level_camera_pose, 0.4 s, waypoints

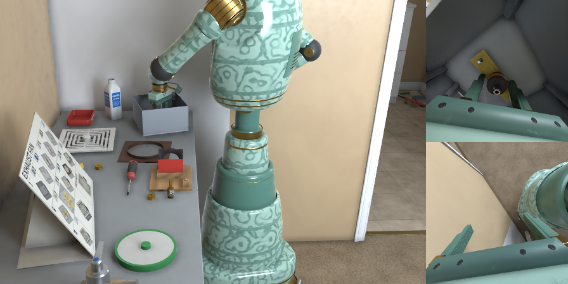R 227 780 2054, 34 94 10, -30 21 -93, 110. L -213 761 1936, -1 100 0, -48 0 -88, 52. Base. Camera 1579, 1 41 91, 100 -2 0
R557695764534594510470521407110 L447690734499600500452500412052 B500500500

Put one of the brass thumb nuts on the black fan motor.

R557695763 L446663730499600501456500410052
